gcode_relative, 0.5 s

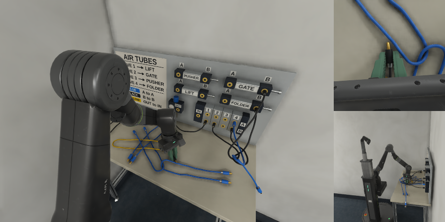R 31 -467 817, -20 10 -98, 42 91 0, 13. Base. Head -63 37. Camera -131 -80 1417, 36 -71 -60, -89 -45 0

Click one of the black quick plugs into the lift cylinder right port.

G91 G1 X13.1 Y-17.4 Z82.7 A0.2 B1.1 C10.5 S0.5
